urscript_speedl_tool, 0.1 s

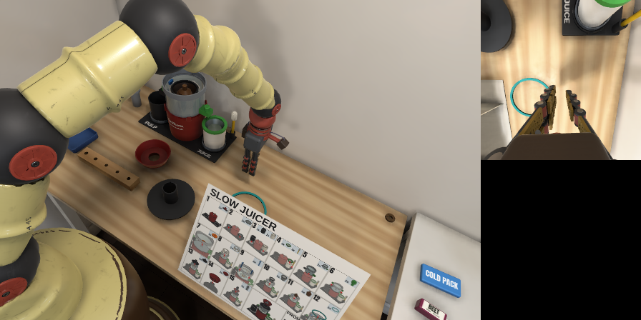R 111 802 624, -1 100 0, 48 1 88, 22. Base. Camera 904, 7 78 63, 100 -9 0

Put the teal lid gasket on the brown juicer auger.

speedl(in_tool([-0.110, -0.103, 0.127, 0.00, 0.00, 0.00]), a=5)
rq_move(213)
set_base([0.000, 0.000, 0.00])
